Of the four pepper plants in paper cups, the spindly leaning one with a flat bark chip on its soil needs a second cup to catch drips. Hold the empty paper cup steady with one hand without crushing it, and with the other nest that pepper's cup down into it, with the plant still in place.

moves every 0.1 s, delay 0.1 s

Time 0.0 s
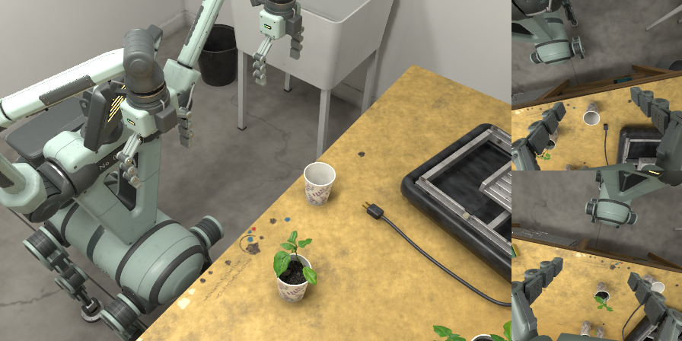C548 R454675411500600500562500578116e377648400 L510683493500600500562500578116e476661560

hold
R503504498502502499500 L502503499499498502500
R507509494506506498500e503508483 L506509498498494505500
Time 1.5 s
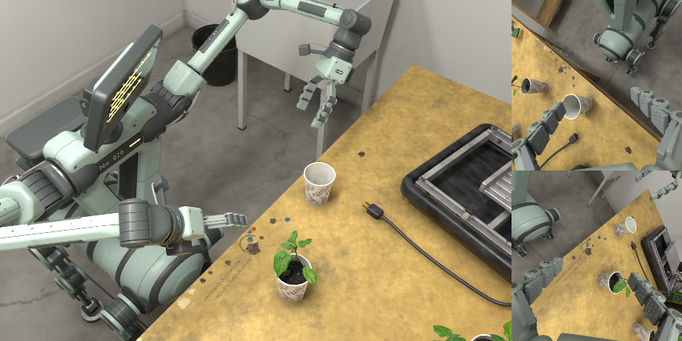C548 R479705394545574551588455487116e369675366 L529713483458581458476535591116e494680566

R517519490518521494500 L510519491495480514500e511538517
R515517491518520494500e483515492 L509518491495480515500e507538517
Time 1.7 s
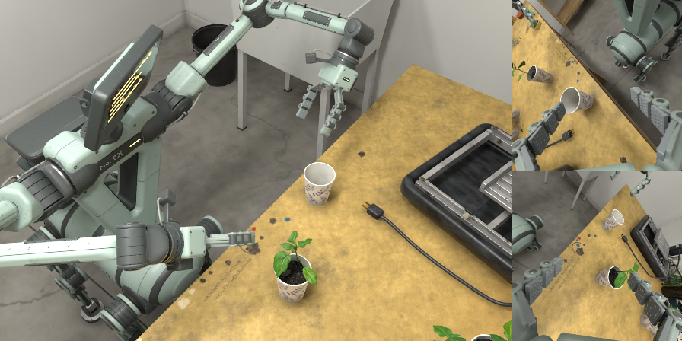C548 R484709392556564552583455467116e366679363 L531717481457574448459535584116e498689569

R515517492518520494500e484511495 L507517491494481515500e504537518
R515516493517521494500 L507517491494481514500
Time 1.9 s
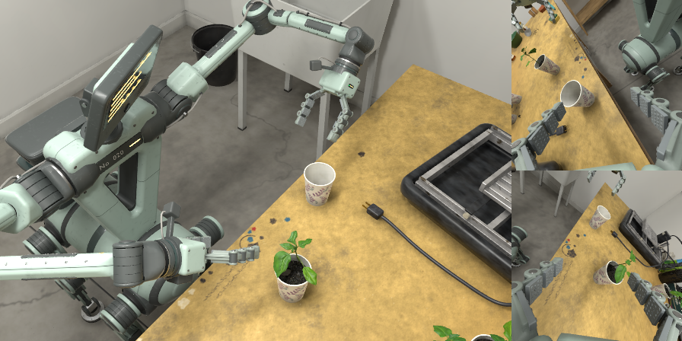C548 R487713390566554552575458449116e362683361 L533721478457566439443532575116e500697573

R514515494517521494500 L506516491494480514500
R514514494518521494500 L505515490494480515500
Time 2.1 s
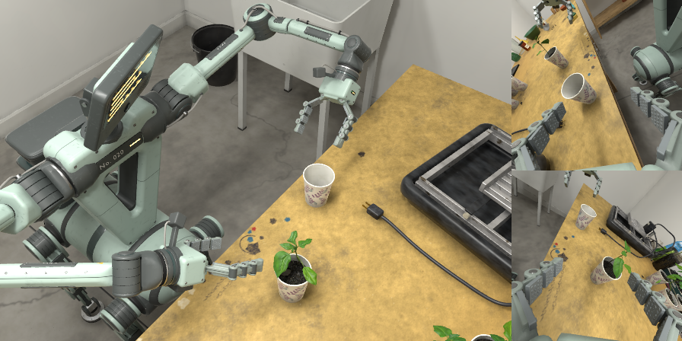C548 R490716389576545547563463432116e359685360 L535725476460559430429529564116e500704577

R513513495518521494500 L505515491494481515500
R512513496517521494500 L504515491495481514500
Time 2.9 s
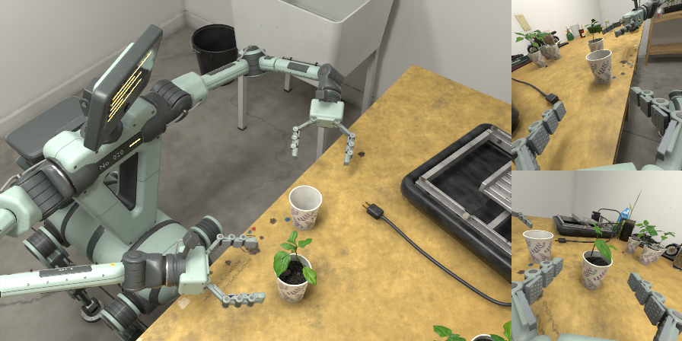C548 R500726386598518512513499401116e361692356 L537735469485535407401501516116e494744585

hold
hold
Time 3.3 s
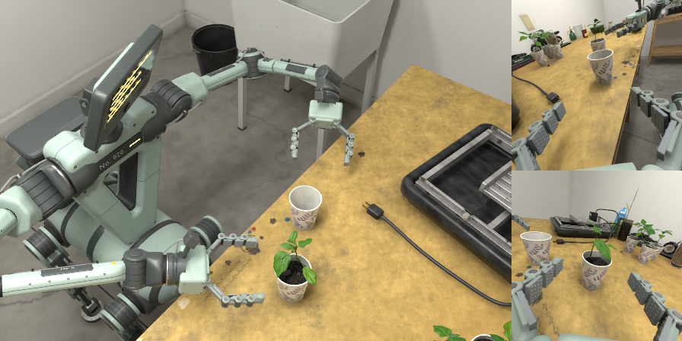C548 R500726386598517511511500401116e362693356 L537735469486534407401500515116e493746585

R508501500 L492500484
R512501500 L489500477
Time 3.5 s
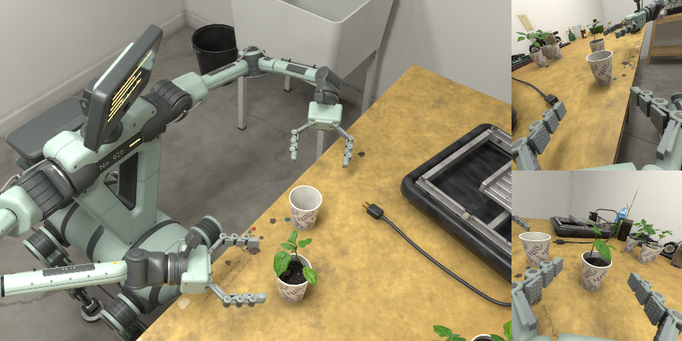C548 R502726386598517511511500401116e363692356 L535735465486534407401500515107e494743585

R514501500 L487501472
R514501501 L487502470
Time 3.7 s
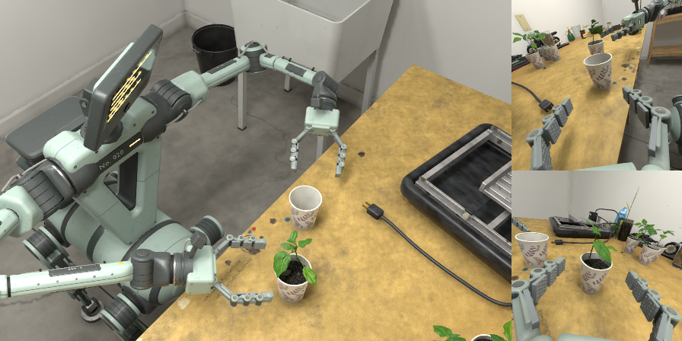C548 R504726387598517511511500401105e365692355 L533736461486534407401500515094e495740585

R514501501 L488502471
R514500501 L490503471e508444487
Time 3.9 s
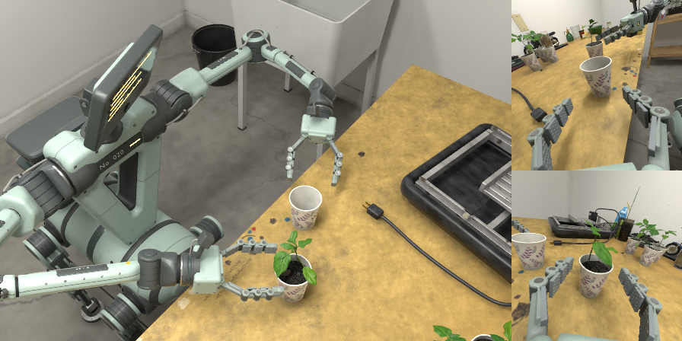C548 R508726387598517511511500401088e370692355 L530736453485534407401500516094e497722584

R514501500 L491506470e512463480
R515501501 L492507469e514477479
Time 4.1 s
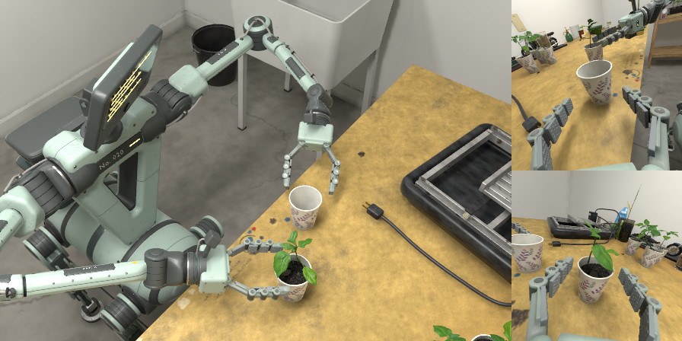C548 R510727387598517511511500401088e372692355 L528737448486534407401500515094e498716582

R514501501 L492506470e515487478
R511500501 L494505476e513495483
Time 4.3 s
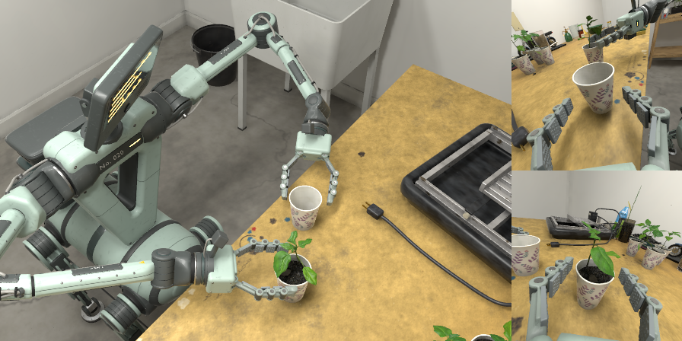C548 R514727387598517511511500401088e375692356 L527738441486534407401500515094e502711577

R507500501 L496503484e509500488
R503500501 L498501492e505501493
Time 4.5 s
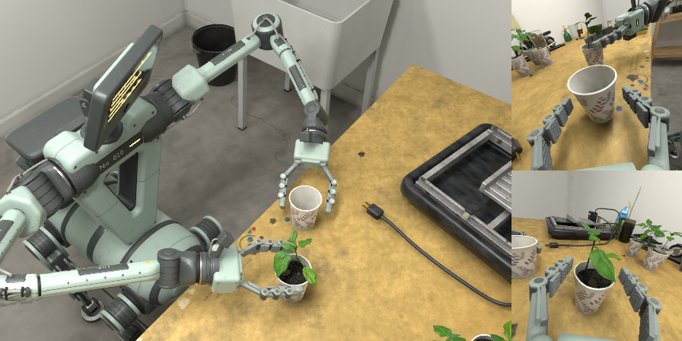C548 R516727388598517511511500401088e378692356 L526739436486534407401500515094e505709573

hold
hold
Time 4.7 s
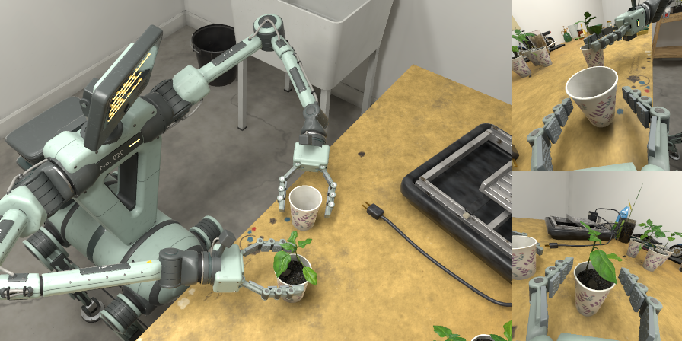C548 R516727388598517511511500401088e379692356 L526739435486534407401500515094e506709571

hold
R500500500500500500480 L500500500500500500468
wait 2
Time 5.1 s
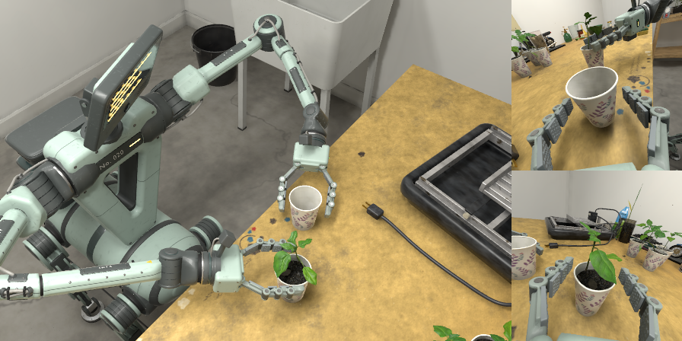C548 R516727388598517511511500401088e379692356 L526739435486534407401500515094e506709571

hold
hold
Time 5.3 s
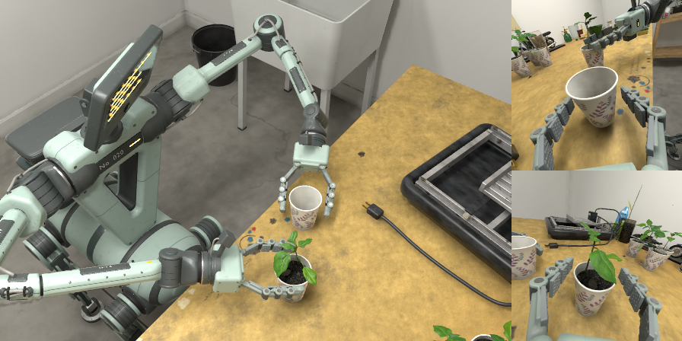C548 R516727388598517511511500401081e379692356 L526739435486534407401500515079e506709571

hold
L500500500500500500497
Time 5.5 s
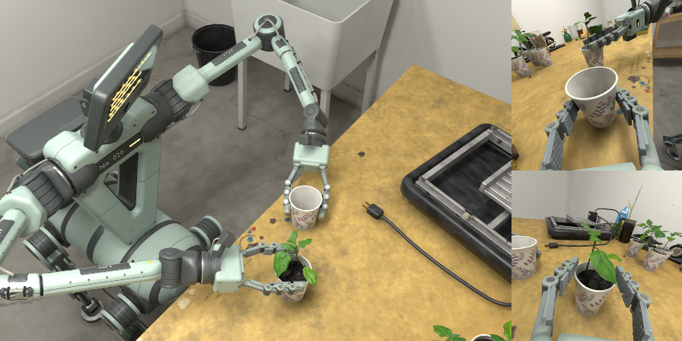C548 R516727388598517511511500401071e379692356 L526739435486534407401500515063e506709571

hold
R500496500500500500497
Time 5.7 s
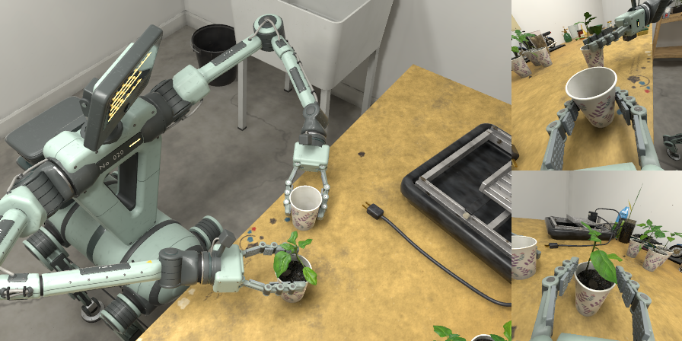C548 R516727388598517511511500401071e379692356 L526739435486534407401500515062e506709571

R500488501
R501475505
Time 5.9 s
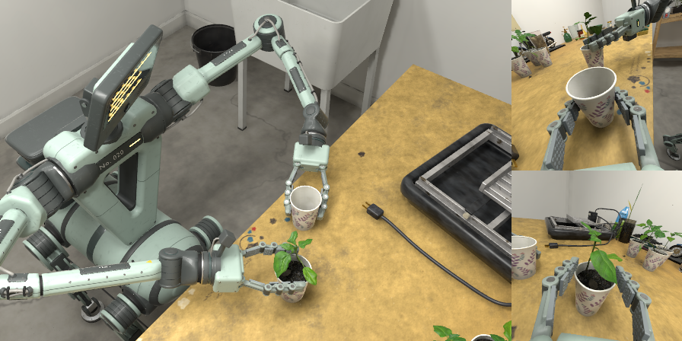C548 R516726388598517511511500401070e379692356 L526739435486534407401500515061e506709571

R503464512
R505460521
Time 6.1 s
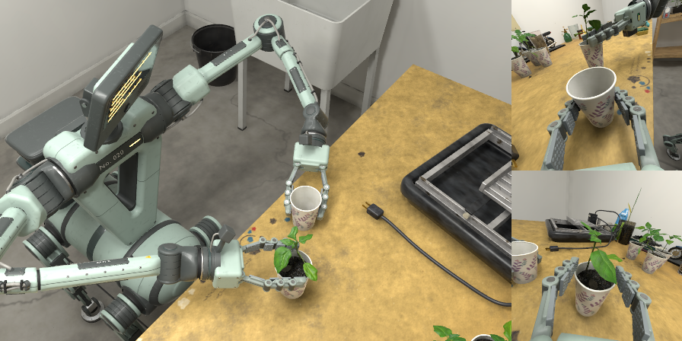C548 R517722389598517511511500401070e378688358 L526739435486534407401500515061e506709571

R507464530
R508471537
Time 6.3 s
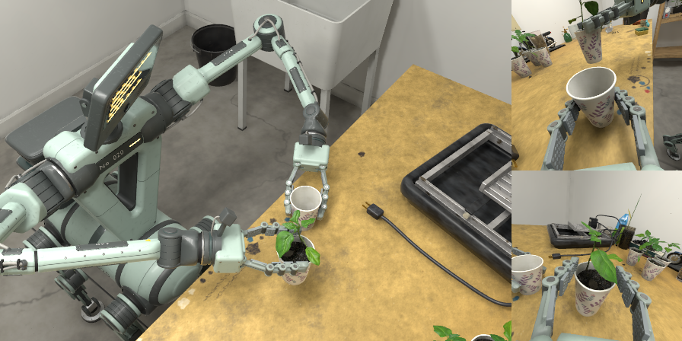C548 R517713393598517511511500401070e379679363 L526739435486534407401500515061e506709571

R509477542
R509483544
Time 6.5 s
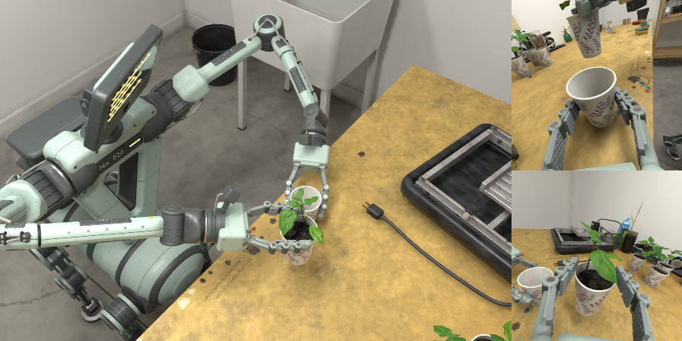C548 R519706401598518511511500401070e381671370 L526739435486534407401500515061e506709571

R509488545
R510491547
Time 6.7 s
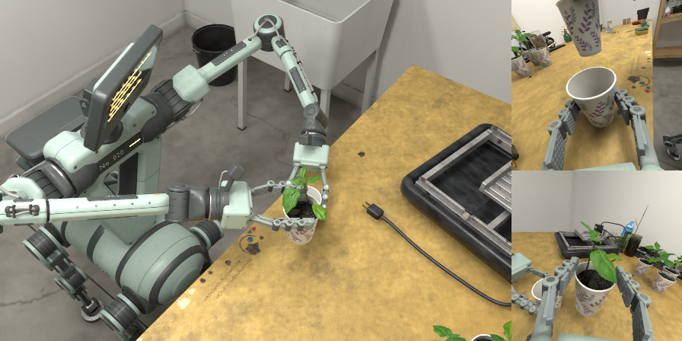C548 R521702411598518511511500401070e385665377 L526739435486534407401500515061e506709571

R510495547
R509500540
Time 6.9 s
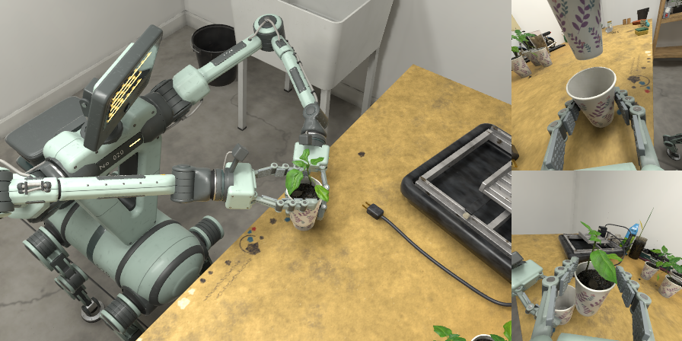C548 R523700421598518511511500401070e389660384 L526739435486534407401500515061e506709571

R506504527
R503504514
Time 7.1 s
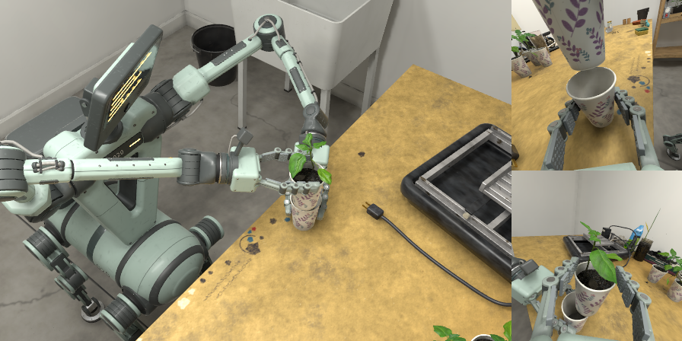C548 R525700430598518510511500401070e394657390 L526739435486534407401500515061e506709571

R500502505
hold
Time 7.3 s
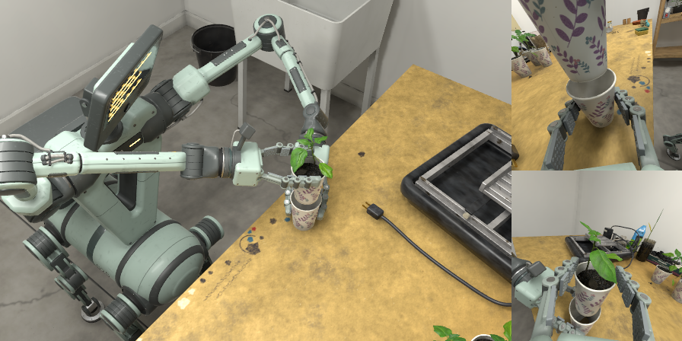C548 R525701434598517510510500401070e396656392 L526739435486534407401500515061e506709571

R500500500500499500500
hold
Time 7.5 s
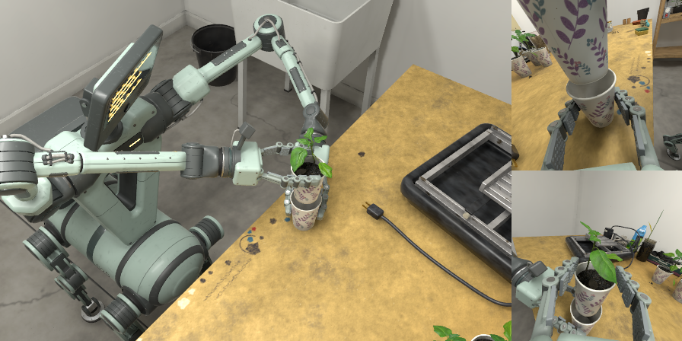C548 R525701434598517511511500401070e396657392 L526739435486534407401500515061e506709571

hold
R499508500 L500500500
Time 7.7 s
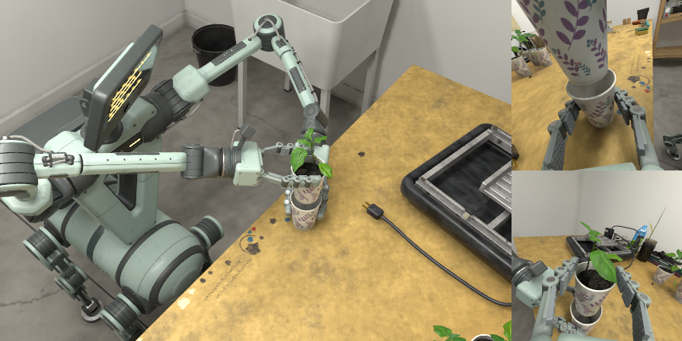C548 R525702434598518511511500401070e396657391 L526739435486534407401500515061e506709571

R499517500
R500526500
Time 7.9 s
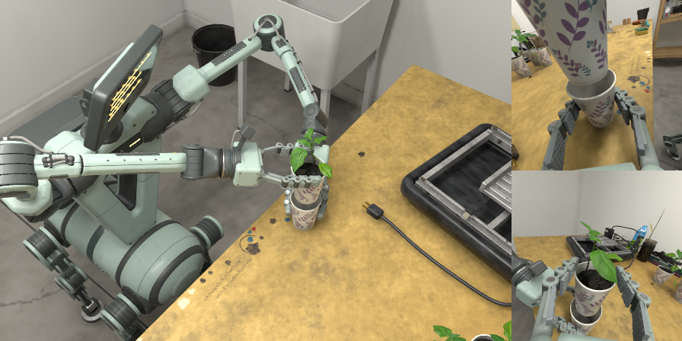C548 R525703434598518511511500401070e397658391 L526739435486534407401500515061e506709571

R500531501
R500531501
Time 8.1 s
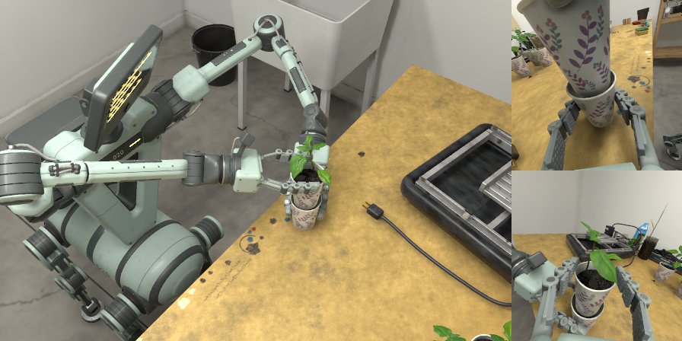C548 R525708434598518511511500401070e400660388 L526739435486534407401500515061e506709571

R500529501
R500524500
